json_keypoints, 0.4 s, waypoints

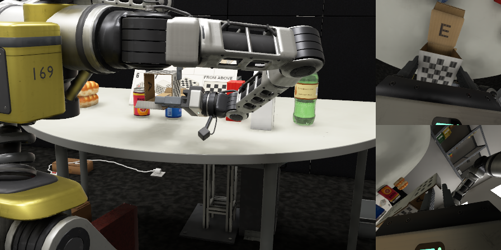R 369 -35 121, -25 97 0, -88 -23 41, 20. L 479 28 176, 1 0 -100, 25 -97 0, 86. Base. Camera -557 -648 338, 84 48 -25, 50 -87 1
{"right": {"points": [398.3, -151.7, 120.5, 386.3, -31.0, 112.5, 351.1, -39.9, 128.9]}, "left": {"points": [478.0, 28.5, 295.8, 492.0, -23.0, 176.0, 466.0, 79.3, 175.6]}, "base": [0.0, 0.0, 0.000]}

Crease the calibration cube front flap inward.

{"right": {"points": [395.8, -179.9, 122.2, 402.6, -54.4, 126.7, 329.7, -73.0, 117.7]}, "left": {"points": [478.4, 28.1, 294.7, 488.9, -10.9, 174.8, 469.1, 67.1, 174.7]}, "base": [-0.1, 0.0, 0.000]}
